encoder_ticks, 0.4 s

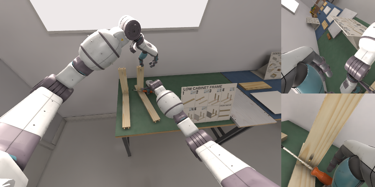R joints 44 13 -35 77 10 -54 30, 844 -40 841, 18 9 -98, 98 9 19, 23, tips 21 28 153, 22 89 155, 9 54 93. L joints 78 27 -53 98 -114 80 157, 731 -16 1194, 30 13 -95, -25 97 5, 38, tips 21 -29 153, 34 -87 155, 9 -87 154. Torso joints 557. Base. Head 2 46. Camera 126 3 1538, 69 3 -72, 4 -100 0
2543,2191,1655,2923,2163,1430,2386,23,21,28,153,22,89,155,9,54,93,2932,2352,1441,3164,754,2955,3838,38,21,-29,153,34,-87,155,9,-87,154,557,0,0,2048,2072,2571

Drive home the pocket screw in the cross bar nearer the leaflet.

2541,2187,1655,2905,2160,1449,2386,23,22,28,153,23,88,155,9,54,92,2931,2352,1440,3163,754,2955,3838,38,21,-28,153,34,-87,155,9,-87,154,557,0,0,2048,2072,2571
